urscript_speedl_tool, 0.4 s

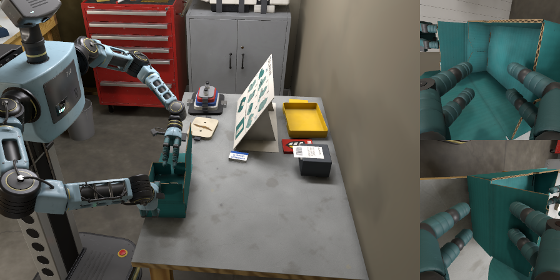R -196 924 965, 3 79 61, 4 -61 79, 45, tips 18 -31 131, 19 30 131, -19 31 131, -19 -31 131. L -159 930 1186, -10 45 -89, -7 89 46, 39, tips 19 27 131, 19 -28 131, -19 -27 131, -19 28 131. Base. Camera 1826, 0 58 82, 100 1 0

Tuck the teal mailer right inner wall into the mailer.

speedl(in_tool([0.002, 0.007, 0.111, 0.52, 0.01, 0.01]), a=5) # right
rq_move(150) # right
set_thumb([0.000, 0.000, 0.000]) # right
set_index([0.000, 0.000, 0.000]) # right
set_middle([0.000, 0.000, 0.000]) # right
set_ring([0.000, 0.000, 0.000]) # right
speedl(in_tool([0.000, 0.000, 0.000, 0.00, 0.00, 0.00]), a=5) # left
rq_move(136) # left
set_thumb([0.002, 0.003, 0.000]) # left
set_index([0.000, 0.000, 0.000]) # left
set_middle([0.000, 0.000, 0.000]) # left
set_ring([0.000, 0.000, 0.000]) # left
set_base([0.000, 0.000, 0.000])
